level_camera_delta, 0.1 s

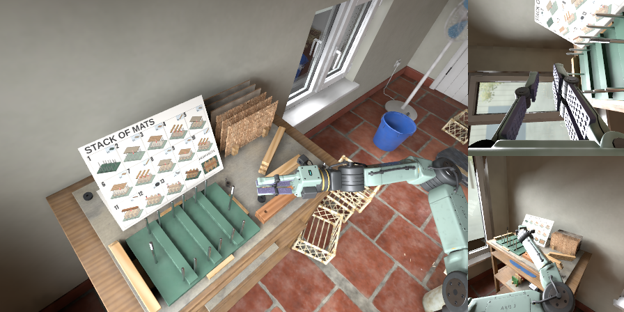R 149 626 443, -99 11 -8, 10 99 6, 22. Base. Camera 891, 8 76 65, 99 -11 0

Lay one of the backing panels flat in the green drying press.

R500500500500500500500 B507501495
